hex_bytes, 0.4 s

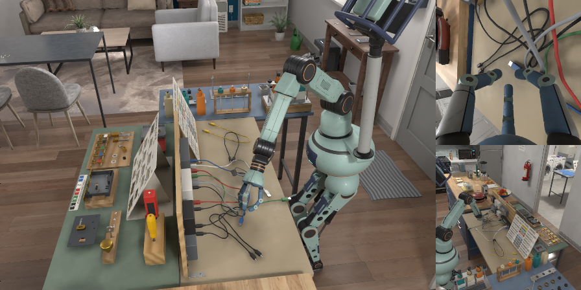R 94 1042 1070, -31 68 -67, 29 74 61, 27, tips 0 -21 147, 19 11 147, -18 11 147. Base. Camera 1965, -1 57 82, 100 2 0

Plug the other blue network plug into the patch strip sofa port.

8107FD8458007F57F6CDC8007F48008008008007F47FF801800800800
